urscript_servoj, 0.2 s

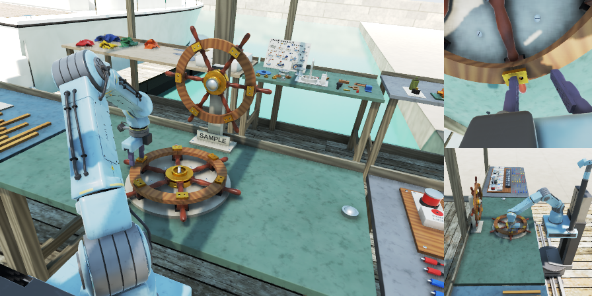R joints -50 46 -33 90 14 61 80, 554 276 80, 1 0 -100, -100 0 -1, 49. Torso joints 526. Base. Camera -251 -288 651, 84 26 -48, 34 -94 8
servoj([-0.8710, 0.8115, -0.5801, 1.5776, 0.2376, 1.0562, 1.3949])
rq_move(80)
set_torso([0.526])
set_base([0.000, 0.000, 0.0000])

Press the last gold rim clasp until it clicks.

servoj([-0.8582, 0.8541, -0.5611, 1.5781, 0.2677, 1.0204, 1.3940])
set_torso([0.525])
set_base([0.000, 0.000, -0.0002])
